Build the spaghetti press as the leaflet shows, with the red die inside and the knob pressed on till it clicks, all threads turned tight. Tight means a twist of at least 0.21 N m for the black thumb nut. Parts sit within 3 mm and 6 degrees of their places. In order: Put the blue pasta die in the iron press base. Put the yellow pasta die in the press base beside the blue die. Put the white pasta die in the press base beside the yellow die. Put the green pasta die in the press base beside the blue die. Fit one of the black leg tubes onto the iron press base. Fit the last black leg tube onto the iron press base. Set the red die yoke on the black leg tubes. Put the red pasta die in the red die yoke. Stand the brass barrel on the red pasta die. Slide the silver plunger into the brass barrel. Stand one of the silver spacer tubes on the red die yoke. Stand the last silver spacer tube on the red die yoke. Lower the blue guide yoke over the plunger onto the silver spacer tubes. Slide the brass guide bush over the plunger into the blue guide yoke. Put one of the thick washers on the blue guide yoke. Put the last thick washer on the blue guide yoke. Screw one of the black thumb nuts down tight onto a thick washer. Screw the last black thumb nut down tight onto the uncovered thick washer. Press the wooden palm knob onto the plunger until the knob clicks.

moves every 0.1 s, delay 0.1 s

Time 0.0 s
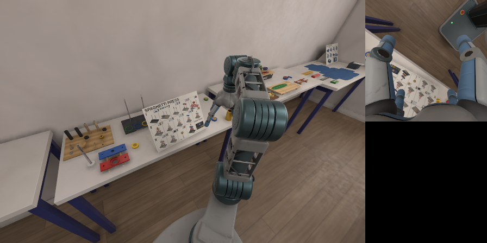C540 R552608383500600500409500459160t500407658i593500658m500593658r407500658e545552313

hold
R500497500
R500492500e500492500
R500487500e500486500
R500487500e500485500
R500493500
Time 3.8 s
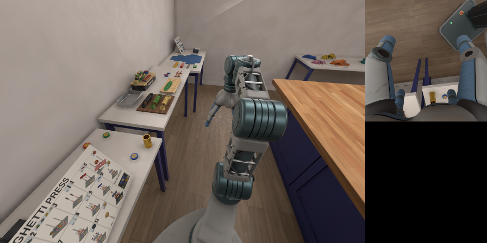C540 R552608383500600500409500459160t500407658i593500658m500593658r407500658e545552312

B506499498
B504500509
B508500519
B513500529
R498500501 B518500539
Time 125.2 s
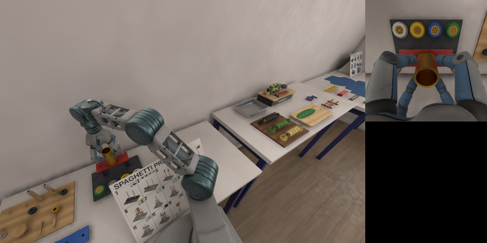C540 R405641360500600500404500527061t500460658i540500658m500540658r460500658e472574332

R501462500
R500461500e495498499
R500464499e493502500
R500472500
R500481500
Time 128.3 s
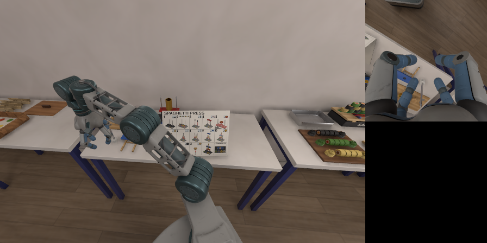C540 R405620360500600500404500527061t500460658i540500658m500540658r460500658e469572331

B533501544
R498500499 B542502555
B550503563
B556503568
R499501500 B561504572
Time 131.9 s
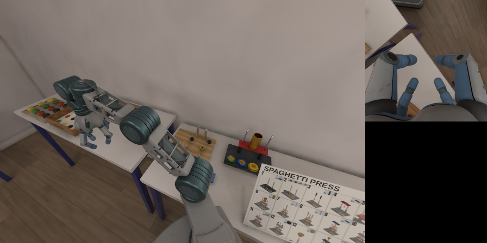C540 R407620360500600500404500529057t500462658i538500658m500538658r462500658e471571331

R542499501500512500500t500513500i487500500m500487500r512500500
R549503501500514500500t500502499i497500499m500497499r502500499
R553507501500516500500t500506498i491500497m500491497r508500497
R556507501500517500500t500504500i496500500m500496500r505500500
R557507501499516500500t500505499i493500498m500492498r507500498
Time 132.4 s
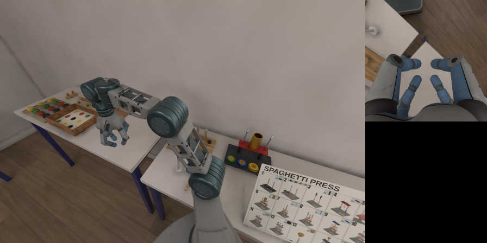C540 R432622361499600501415499553030t500475657i524500656m500524657r475500656e497561328

R556507501499516500500t500508497i486500494m500486494r513500495
R556507501499516499500t500501500i498500500m500498500r501500500
R556507501500517499500t500504499i494500498m500494498r506500498
R556508502500517499500t500498501i503500502m500503502r497500502
R556508501499516500500t500497502i507500503m500507503r495500503
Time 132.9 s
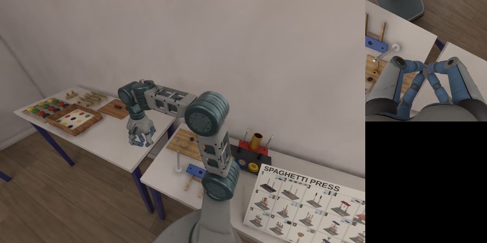C540 R462626361500600501435499576016t500480655i516500654m500516654r482500654e523554322

R556509500499516500500
R555510500500517499500i505500502m500505502
R551510499500515499500
R546511499499514500500
R535513499499511500500
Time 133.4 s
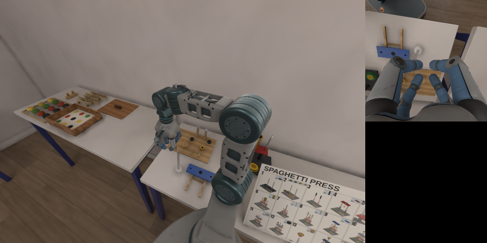C540 R490632361499600500459500591027t500477658i523500657m500523657r477500657e542552313

R524514499500509499500
R511509499
R504503500
R500500501500500500500
hold
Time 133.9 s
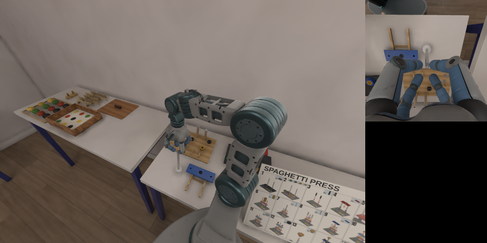C540 R496636361500600500466500594027t500477658i523500657m500523657r477500657e545552311

hold
hold
R500509500
R499518501
R499526501
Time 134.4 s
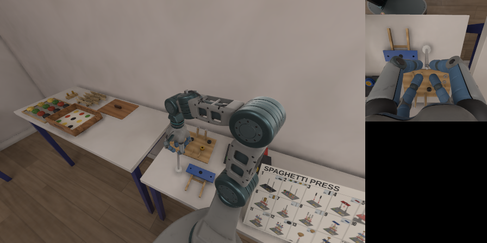C540 R496639361500600500466500594027t500477658i523500657m500523657r477500657e544552312

R499530501
R500531500
R500528500
R500522500
R500516500
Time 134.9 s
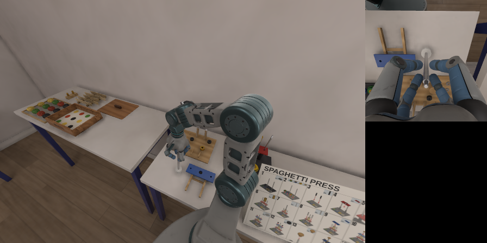C540 R496654361500600500466500594027t500477658i523500657m500523657r477500657e539553316

R500509500
hold
hold
hold
Rt500505500i495500500m500495500r505500500
hold
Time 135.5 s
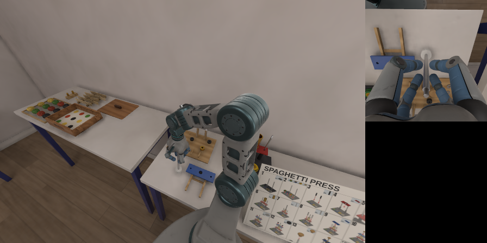C540 R496656361500600500466500594025t500478658i522500657m500522658r478500657e539553317

Rt500506500i495500500m500495500r505500500
Rt500506500i495500500m500495500r505500500
Rt500506500i495500500m500495500r505500500
Rt500506500i495500500m500495500r505500500
Rt500506500i495500500m500495500r505500500
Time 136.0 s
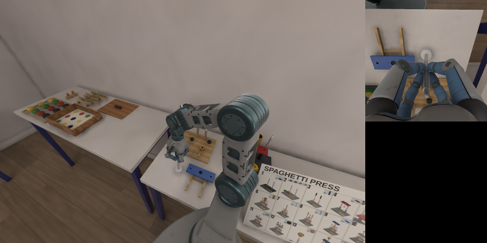C540 R496656361500600500466500594009t500487658i515500658m500515658r485500658e539553317

Rt500500499i499500500m500500499r505500500
R500500500t500505497i493500497m500492496r506500497
Rt500510494i486500492m500485492r513500492
hold
hold
Rm500487493
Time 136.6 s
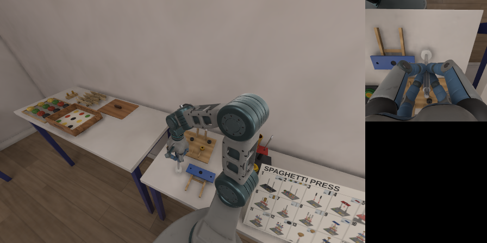C540 R496656361500600500466500594006t500488658i513500657m500514658r487500657e539553317

hold
Rt500510495m500486493
hold
Ri486500492m500485492r513500493
Rr514500492
hold
Rt500511494i485500491m500484491
hold
R501498500i484500491r515500491
R503490500m500483491
R507479501r516500491
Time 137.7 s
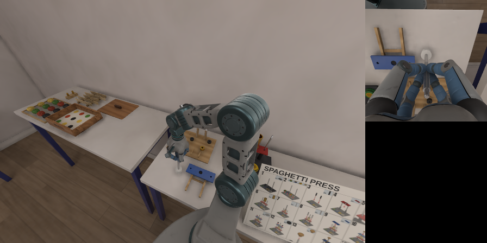C540 R496655361500600500466500594006t500488657i513500657m500514657r487500657e540553316

R517471503t500512494i483500490m500482490
R526466505r517500490
R534464507
R538463508
R541464509
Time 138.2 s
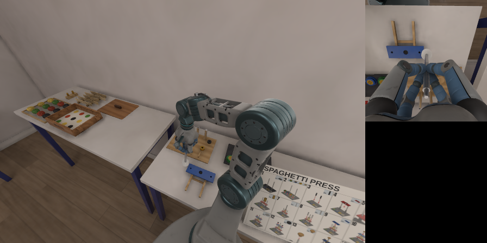C540 R510637364500600500466500594006t500489658i513500657m500514657r488500657e550552307

R543465509
R544467509
R545469509
R546470510e510500494
R547471510
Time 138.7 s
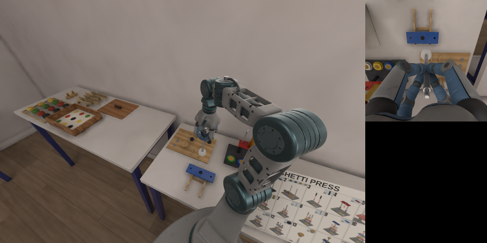C540 R534620368499600500466500594006t500489658i513500657m500514657r488500657e557552300

R548473510
R548475510
R549477510
R550478511
R550480512
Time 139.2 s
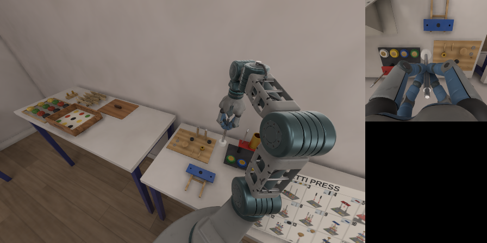C540 R560607374500600500466500594006t500489658i513500657m500514657r488500657e560552302

R550482512
R552484512
R554487513
R554492515
R553496515e524513528
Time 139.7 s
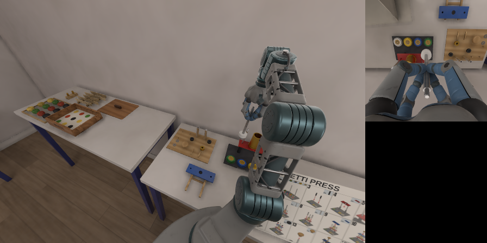C540 R588599380499600500466500594006t500489658i513500657m500514657r488500657e567555314

R550501514
R544506512
R530512510
R517515507
R508510503
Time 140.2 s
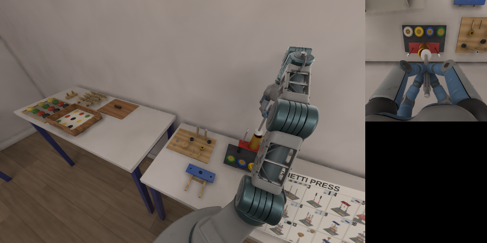C540 R607604385499600500466500594006t500489658i513500657m500514657r488500657e576561324

hold
R499500500
hold
hold
hold
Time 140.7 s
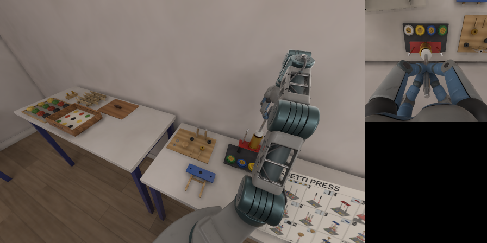C540 R608605386500600500466500594006t500489658i513500657m500514657r488500657e577561324

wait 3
R500500500
R501502500
R502503499
R501504499
R500504500
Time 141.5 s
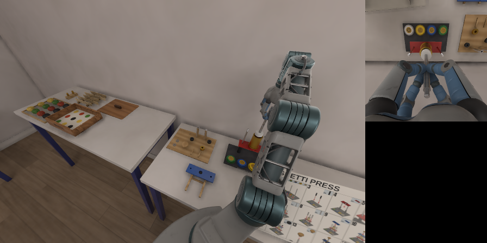C540 R608606385500600500466500594006t500489658i513500657m500514657r488500657e577561324

R499504500
R500504500
R500504500
R500503500
hold
